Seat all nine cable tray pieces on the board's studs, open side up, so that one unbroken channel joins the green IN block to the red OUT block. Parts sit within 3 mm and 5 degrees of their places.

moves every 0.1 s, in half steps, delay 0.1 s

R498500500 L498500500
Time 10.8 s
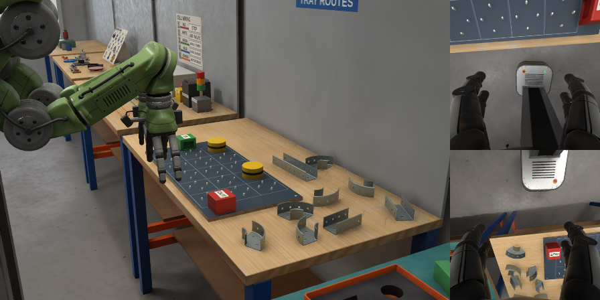C520 R459609524500600500467500594126t518426647i518574647m482574647r482426647e391574499 L440624601500600500533500406126t518574647i518426647m482426647r482574647e367584595

B503500500
B509501502
B518502503
B528503505
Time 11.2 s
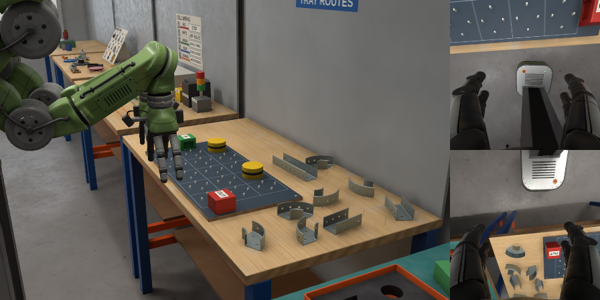C520 R461608525500600500466500594126t518426647i518574647m482574647r482426647e395574501 L442623602500600500534500406126t518574647i518426647m482426647r482574647e370584597

B537503506
B544504507
B549505508
B554505509
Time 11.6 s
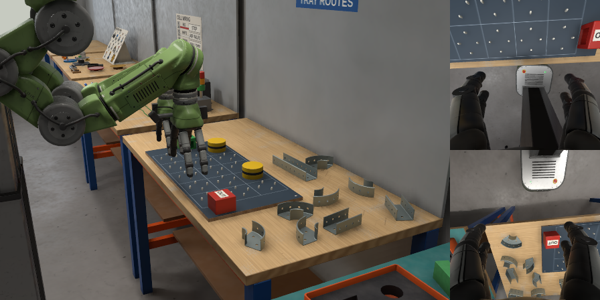C520 R479609535500600500464500593126t518426647i518574647m482574647r482426647e412574509 L458624612500600500536500407126t518574647i518426647m482426647r482574647e386584604

B557505510
R498498500 B559506510
B560506510
B559506509
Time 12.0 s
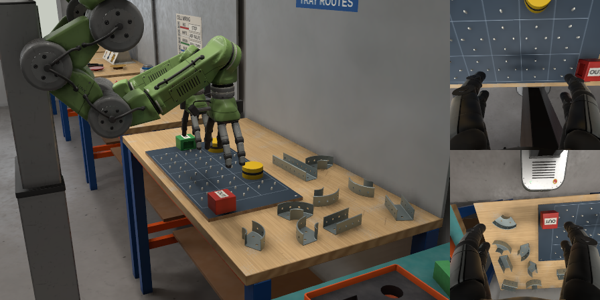C520 R502609550500600500462500592126t518426647i518574647m482574647r482426647e436574521 L479624626500600500538500408126t518574647i518426647m482426647r482574647e406584616

B556505509
B552505509
B546504508
B539504506
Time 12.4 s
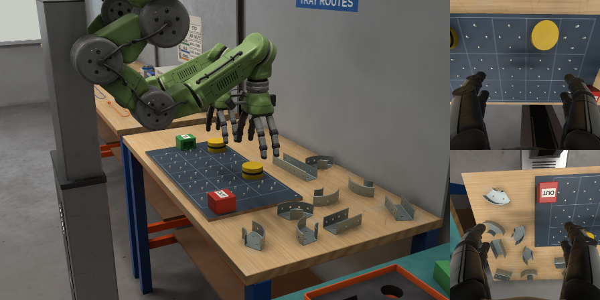C520 R523609563500600500459500591126t518426647i518574647m482574647r482426647e457574533 L498624639499600500541500409126t518574647i518426647m482426647r482574647e425584627

B531503505
B523502504
B514501503
hold
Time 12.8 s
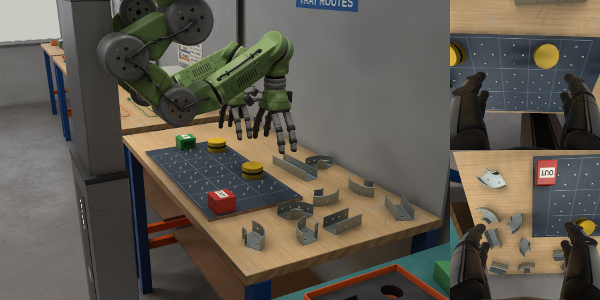C520 R532609570500600500458500591126t518426647i518574647m482574647r482426647e466574538 L506624645500600500542500409126t518574647i518426647m482426647r482574647e433584632

hold
hold
hold
hold
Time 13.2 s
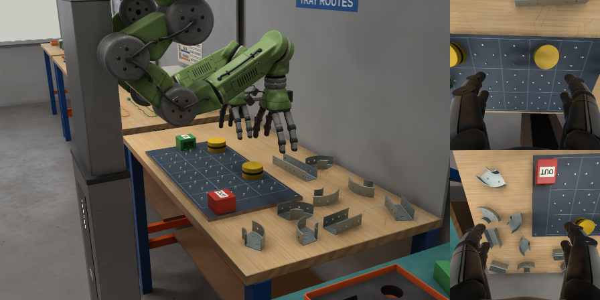C520 R531609569500600500458500591126t518426647i518574647m482574647r482426647e466574539 L505624644500600500542500409126t518574647i518426647m482426647r482574647e433584632

L504500502
hold
hold
hold
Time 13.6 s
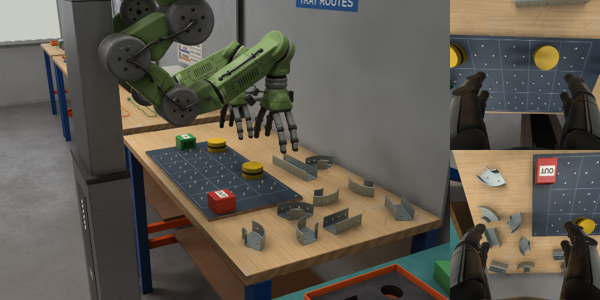C520 R532609570500600500458500591126t518426647i518574647m482574647r482426647e467574539 L506624645500600500542500409126t518574647i518426647m482426647r482574647e434584632

hold
R498506500e500506500 L498506500e500506500
R498520500e500522500 L498520500e500522500
R498536500e500538500 L500536500e500538500
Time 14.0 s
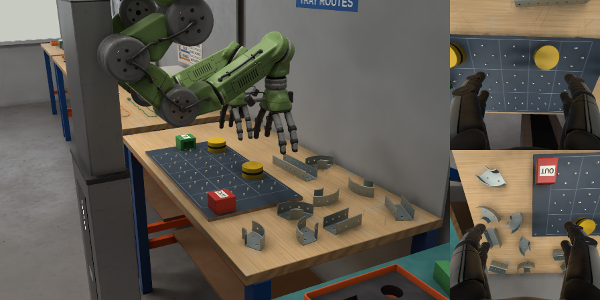C520 R531611569500600500458500591126t518426647i518574647m482574647r482426647e467576539 L505626645500600500542500409126t518574647i518426647m482426647r482574647e433586632

R500548500e500548500 L500548500e500546500
R500550500e500548500 L500550500e500548500
R498544500e500544500 L498544500e500546500
R498530500e500532500 L498530500e500534500
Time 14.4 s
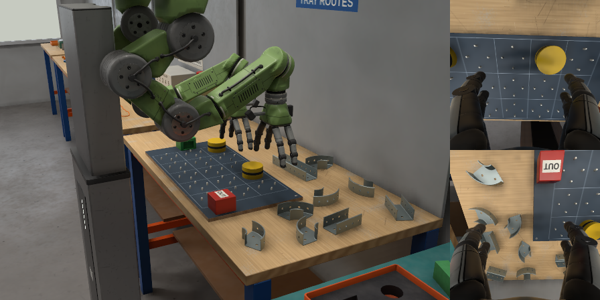C520 R531621569500600500458500591126t518426647i518574647m482574647r482426647e467586539 L506636645500600500542500409126t518574647i518426647m482426647r482574647e433596632

hold
hold
hold
hold
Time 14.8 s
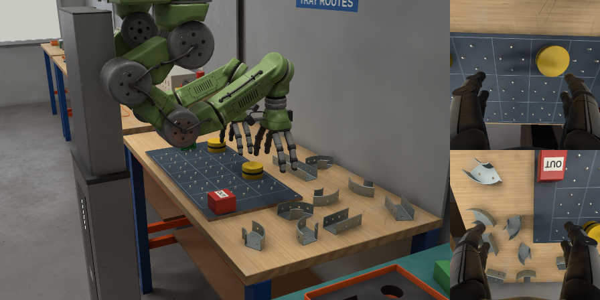C520 R531623569500600500458500591126t518426647i518574647m482574647r482426647e467588539 L506638645500600500542500409126t518574647i518426647m482426647r482574647e433598632

hold
R504502500500498500500t500505500i500495500m500495500r500505500 L502500500500496500500t500494500i500506500m500506500r500494500
R514506505500494500500t500511500i500489500m500489500r500511500 L510500503500488500500t500489500i500511500m500511500r500489500
R539514513500484498500t500511500i500489500m500489500r500511500 L526502506500472498500t500489500i500512500m500512500r500488500e524498504
R568522522500474498500t500510499i500489499m500489499r500511499 L545506512500454498500t500491500i500511500m500511500r500489500e538496507
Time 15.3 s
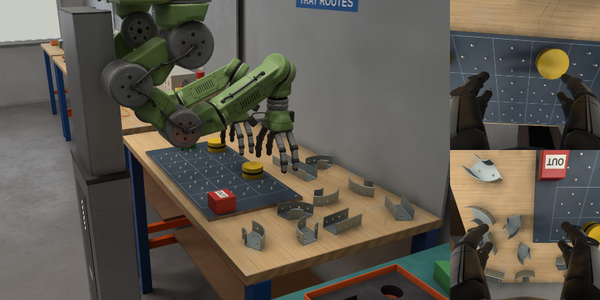C520 R535624571500600500453500588111t518436647i518564647m482564647r482436647e470589540 L508638645500600500551500414112t518564647i518436647m482436647r482564647e436598632

R600532523500464498500t500507500i500489500m500489500r500511500e540508520 L565508518500434496500t500493500i500511500m500511500r500489500e557506511
R623540517500458496500t500505500i500489500m500489500r500511500 L576508521500420496500t500494500i500511500m500511500r500489500
R634540506501454494500t500505500i500488500m500488500r500512500 L582508521498414496500t500495500i500511500m500511500r500489500
R635540492501452494500t500506500i500489500m500489500r500511500 L584508521499412494500t500494500i500511500m500511500r500489500
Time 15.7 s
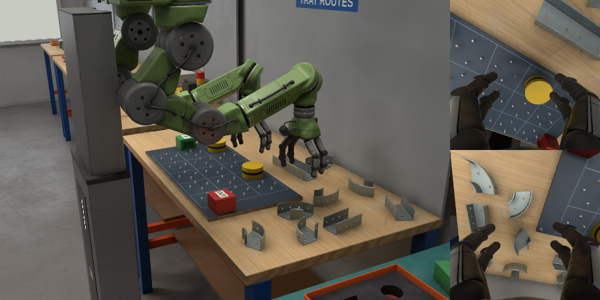C520 R559632574501600500429501571091t518444647i518551647m482551647r482449647e489589548 L524640650502600500589499454090t518556647i518449647m482449647r482551647e451600635

R634542484501452492500t500508500i500496500m500496500r500504500 L582508521499410494500t500493500i500511500m500511500r500489500
R632538482501452492500t500508500i500496500m500496500r500504500 L580508521499410494500t500492500i500511500m500511500r500489500
R632534482501452492500t500509500 L582508521497410492500t500491500i500512500m500512500r500488500
R632528482499452490500t500502500i500490499m500490499r500510499 L582508521497410492500t500491500i500512500m500512500r500488500
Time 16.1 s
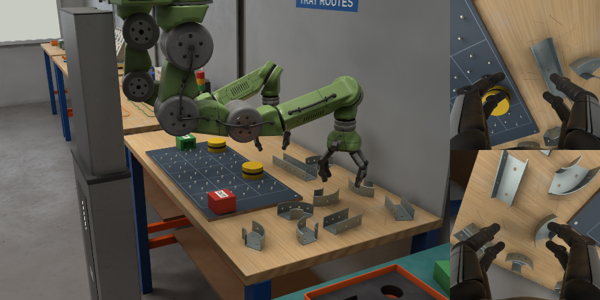C520 R588641571502600501409502542074t518454647i518544647m482544647r482456647e512588552 L542642654504600501598495519068t518546647i518462647m482462647r482538647e467602639

R632520482499452490500t500498500i500499500m500499500r500501500 L582506523497410494500t500491500i500512500m500512500r500488500
R628510481499454492500t500502500 L582506523495412493500t500490500i500513500m500513500r500487500
R610500484499460492500 L582506521495412492500t500488500i500511500m500511500r500489500
R588496486499468492500 L582504521495410492500t500488500i500506500m500506500r500494500
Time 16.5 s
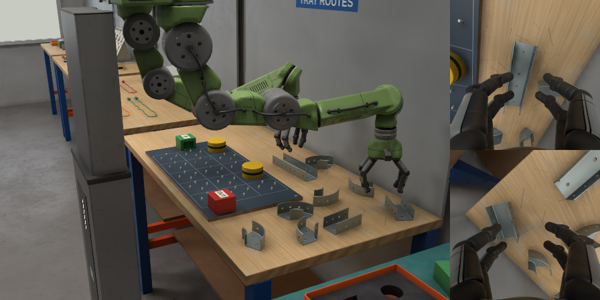C520 R615645568505600501401505510070t518456647i518543647m482543647r482457647e536579553 L561644659507600501566494575041t518534647i518477647m482477647r482523647e482599643

R553496493501480494500 L580500523495412492500t500487500i500503500m500503500r500497500
R524494496501490494500 L576496523493416491500t500497499i500505498m500505498r500494498
R506496499 L565496518493426491500t500491497i500515495m500515495r500485495
L549496514495440492500t500498500i500501500m500501500r500499500
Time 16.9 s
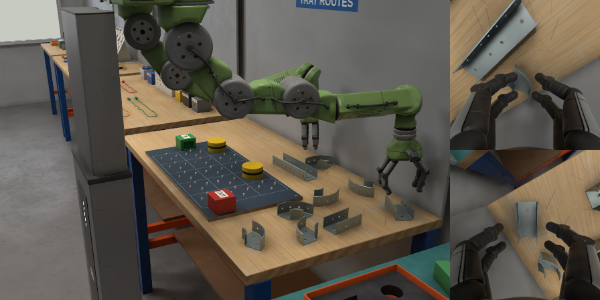C520 R623645567507600502400507500070t518457647i518543647m482543647r482457647e542574553 L578644664510600502510497599023t518523646i518484645m482484645r482516645e496590646

R496498500 L529498509497462494500t500491498i500507498m500507498r500493498
Re502524500 L514498505498482496500t500500501i500492502m500492502r500508502e510486503
L504500502500494498500
Lr500507502
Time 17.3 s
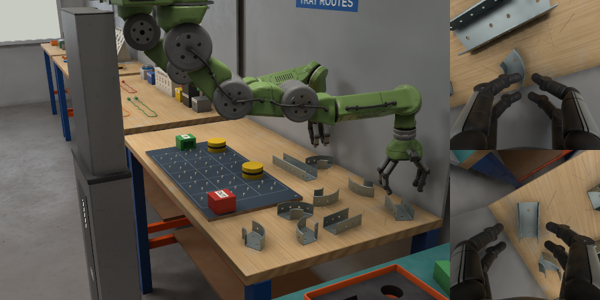C520 R623645566508600502400508500070t518457647i518543647m482543647r482457647e542578553 L582645665511599503492498600020t518519646i518483646m482483646r482517646e499586647

Li500497501m500497501
hold
L496498500
hold
R494496501 L494496499
hold
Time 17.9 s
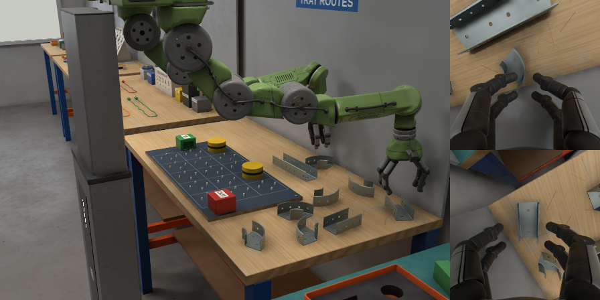C520 R623645566508600502400508500070t518457647i518543647m482543647r482457647e541578553 L583644665512599503492498600024t518520646i518480646m482480646r482520647e499586647

hold
L496498502
hold
hold
L494510499500498502500
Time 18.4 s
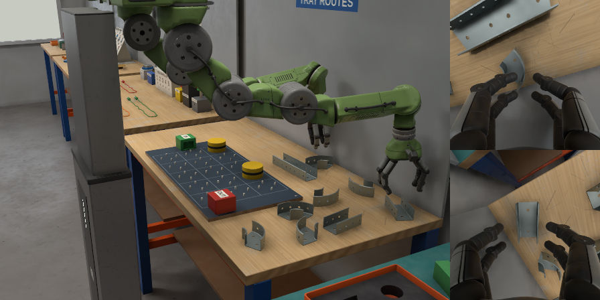C520 R623644567508600502400508500070t518457647i518543647m482543647r482457647e541578553 L582644665512599503492498600024t518520646i518480646m482480646r482520647e499586647

R496496500 L494524497498496502500
L494540497498494502500
L494548499t500498500i500503500m500503500r500497500
L494546499500498500500i500504499m500504499r500495499
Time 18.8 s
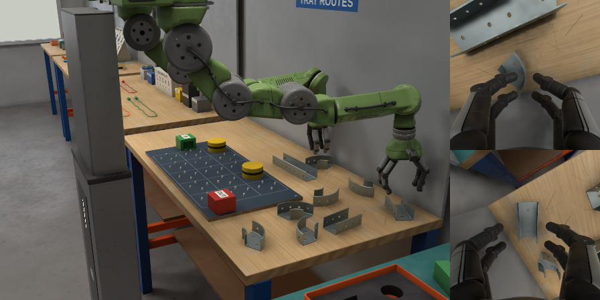C520 R623644567508600502400508500070t518457647i518543647m482543647r482457647e541578553 L582652665510600502489499599023t518520646i518480647m482480647r482519647e500586647

L496536500t500492498i500513496m500513496r500487496
L496522500t500497500i500504500m500504500r500496500
L496510500t500497501i500502501m500502501r500497501
L496504500t500498501i500500502m500500502r500500502
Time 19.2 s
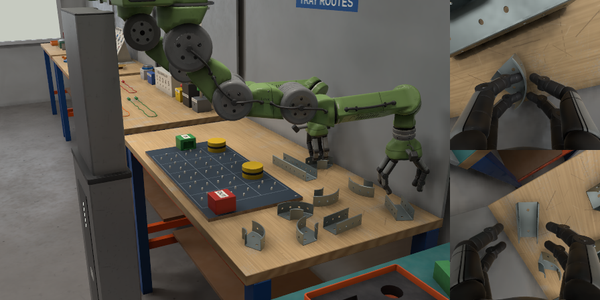C520 R623644567508600502400508500070t518457647i518543647m482543647r482457647e541578553 L582658665510600502488499599012t518515646i518487646m482487646r482512646e500587647

L496502502t500496501i500503501m500503501r500497501
Lt500495500i500504500m500504500r500496500
L494500501t500495500i500505500m500505500r500495500
Lt500495500i500505500m500505500r500495500
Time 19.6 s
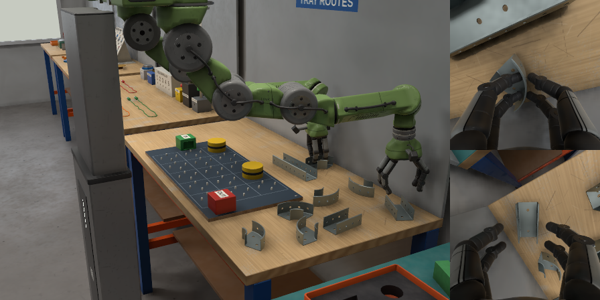C520 R623644567508600502400508500070t518457647i518543647m482543647r482457647e541578553 L582659665510599502488499599003t518509647i518490647m482490647r482509647e500587647

Lt500495500i500505500m500505500r500495500
L496498500t500496498i500507497m500507497r500493497
Lt500488493i500519489m500519489r500481489
L496494500t500480488i500529481m500529481r500471481
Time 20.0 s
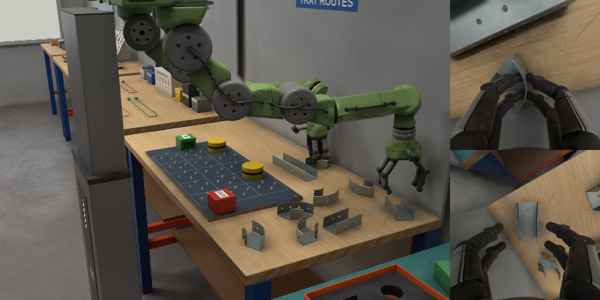C520 R623644567508600502400508500070t518457647i518543647m482543647r482457647e541578553 L582659665510599502488499599000t518507646i518493646m482492647r482507647e500587647

L496486500t500479487i500529481m500530481r500469480
L496466500t500480488r500470481
L496448500
L496434502
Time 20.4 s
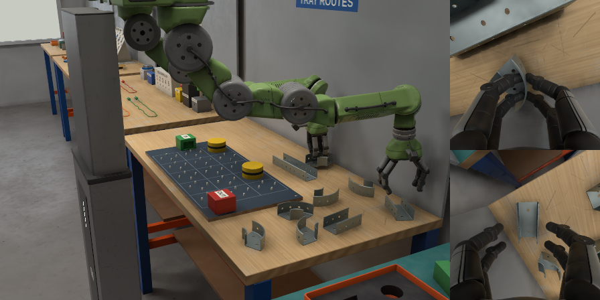C520 R623644567508600502400508500070t518457647i518543647m482543647r482457647e541578553 L582653665510599502488499599000t519506646i518493646m482493646r482506646e499587646

L496430502
L498442500
L498460500
L498480500
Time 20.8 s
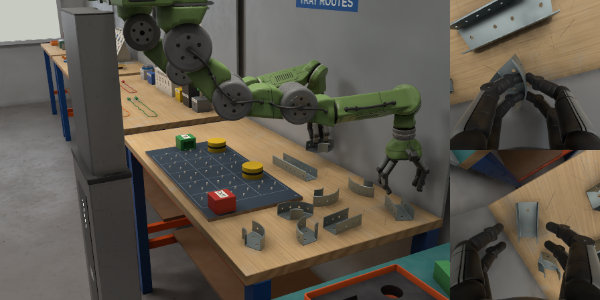C520 R623644567508600502400508500070t518457647i518543647m482543647r482457647e541578553 L582641665510599502488499599000t519506646i518493646m482493646r482506646e499585647

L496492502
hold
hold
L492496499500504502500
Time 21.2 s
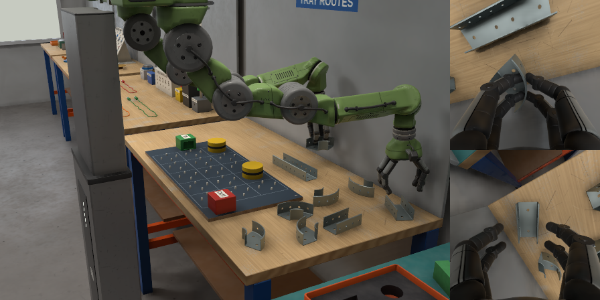C520 R623644567508600502400508500070t518457647i518543647m482543647r482457647e541578553 L582641665510599502488499599000t519506646i518493646m482493646r482506646e500585647

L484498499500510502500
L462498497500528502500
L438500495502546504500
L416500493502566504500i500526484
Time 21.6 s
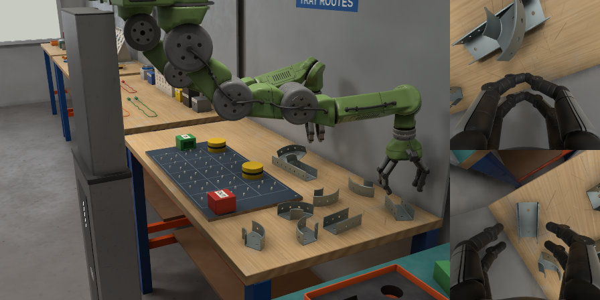C520 R623644567508600502400508500070t518457647i518543647m482543647r482457647e541578553 L575641664509600501508498600000t519504644i518496644m482495645r482504645e494590646

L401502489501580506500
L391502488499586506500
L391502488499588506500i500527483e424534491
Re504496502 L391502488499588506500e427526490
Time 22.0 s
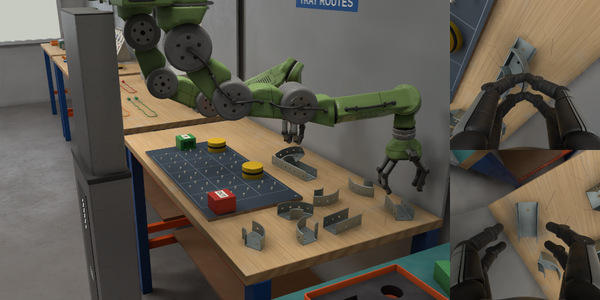C520 R623644567508600502400508500070t518457647i518543647m482543647r482457647e541578553 L553641661506600497564498577000t519505645i518495645m482495645r482504645e477600644

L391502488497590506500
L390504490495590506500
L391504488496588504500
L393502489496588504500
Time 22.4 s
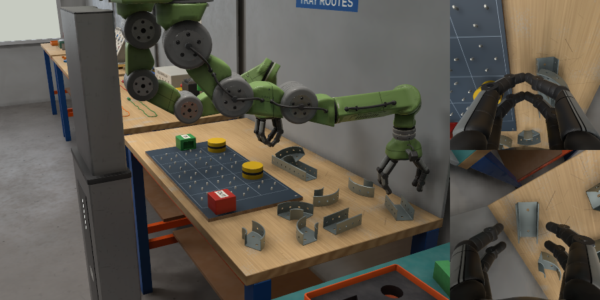C520 R623644567508600502400508500070t518457647i518543647m482543647r482457647e542578553 L530641659501600494597500523000t519505645i518495645m482495645r482504645e459602640

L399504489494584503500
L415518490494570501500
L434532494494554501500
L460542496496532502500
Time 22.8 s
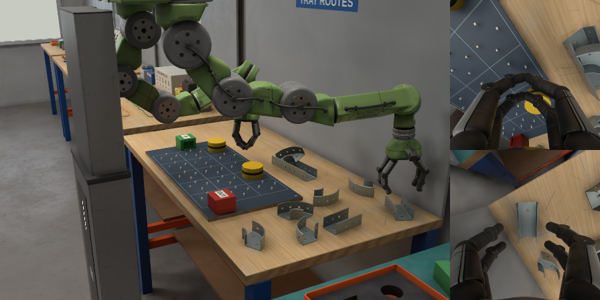C520 R623644566508600502400508500070t518457647i518543647m482543647r482457647e542577553 L512645656497599490596500471000t519505645i518495645m482495645r482504645e444601636

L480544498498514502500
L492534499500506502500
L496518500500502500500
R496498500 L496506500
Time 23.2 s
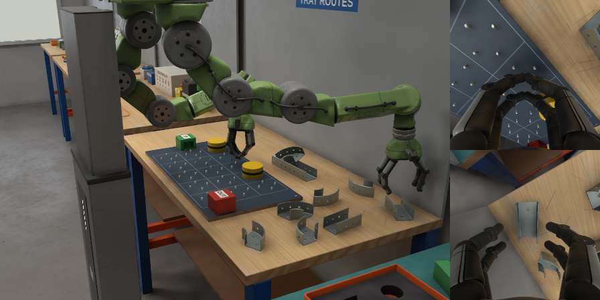C520 R623644567508600501400508500070t518457647i518543647m482543647r482457647e542578553 L510652656495599490593501464000t519505645i518495645m482495645r482504645e442604635

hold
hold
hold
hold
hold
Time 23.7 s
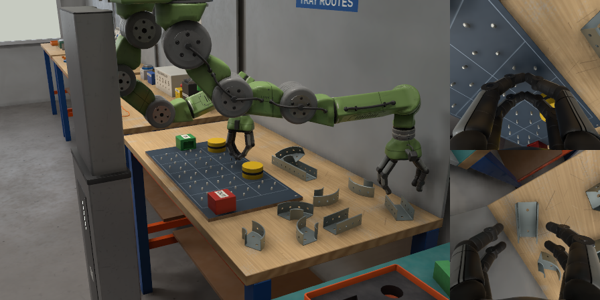C520 R623644567508600502400508500070t518457647i518543647m482543647r482457647e542578553 L510652656496599490593500465000t519505645i518495645m482495645r482504645e441604635

hold
hold
L498492500t500482490m500527483
L498482500t500489494i500518490m500518490r500482489
L498462500t500504499i500500498m500500498r500500497
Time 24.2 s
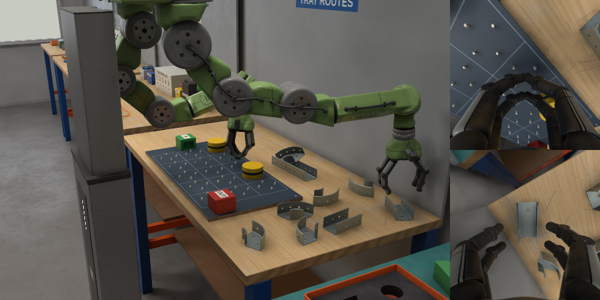C520 R623644567508600502400508500070t518457647i518543647m482543647r482457647e542578553 L510650656496599490594500465000t519505645i518495645m482495645r482505645e442603635

L498442500t500514501i500487501m500487501r500514501
L500436500502496500500t500514502i500485502m500486502r500515502
L506442501502490498500r500512502
L520460502505474494500r500506501
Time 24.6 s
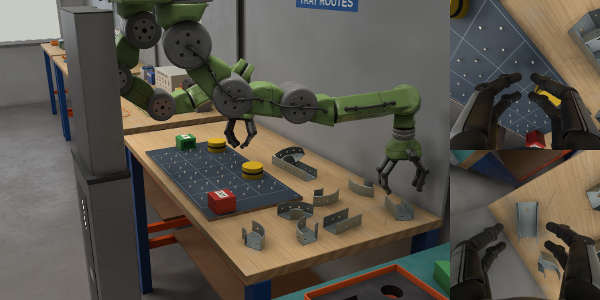C520 R623644567508600502400508500070t518457647i518543647m482543647r482457647e542578553 L510638656497600491595500468020t519519647i518483646m482483646r482518646e443597636

L534480505507456491500
Re502500500 L549492508509438487500e516502503
L560498507508424483500m500499500
L564500506506418478500
